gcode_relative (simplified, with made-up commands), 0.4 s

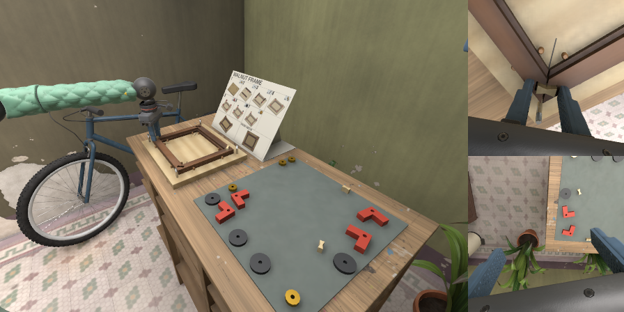R 678 -417 483, 0 0 -100, 0 100 0, 110. L 740 512 59, 0 0 -100, -88 -48 0, 32. Base. Camera 284 -330 519, 64 55 -54, 64 -77 -3

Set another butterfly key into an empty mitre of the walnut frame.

T1 G91 G1 X0.2 Y0.4 Z0.0
T2 G91 G1 X0.0 Y-1.3 Z13.2
